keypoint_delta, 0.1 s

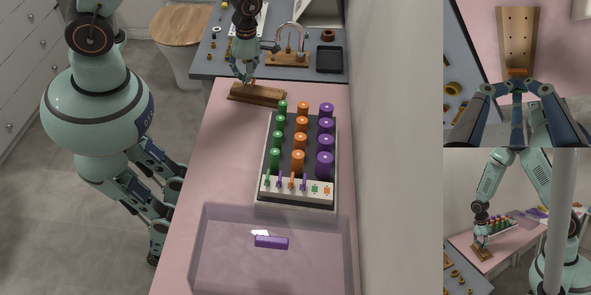R 30 741 975, -1 100 0, -76 -1 -64, 4, tips 0 -7 146, 6 3 146, -14 8 147. Base. Camera 814, -5 74 67, 100 7 0

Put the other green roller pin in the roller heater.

R501466495496500499506500502t500509495i486492492m515491492
